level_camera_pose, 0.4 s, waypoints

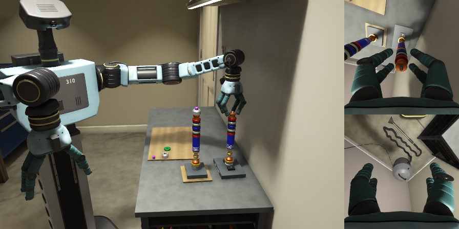R -275 346 494, 0 100 0, 74 0 67, 112, tips 19 -66 131, 19 66 131, -19 66 131, -19 -66 131. L 240 377 998, 0 100 -1, 95 0 31, 34, tips 19 25 131, 19 -25 131, -19 -25 131, -19 25 131. Base. Camera 658, -1 36 93, 100 2 0
R431586373500600500574500567112t500500500i500500500m500500500r500500500 L560594499500600499595500531034t500500500i500500500m500500500r500500500 B500500500

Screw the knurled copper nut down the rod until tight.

L557594497500600500553500585034t500499500r500501500
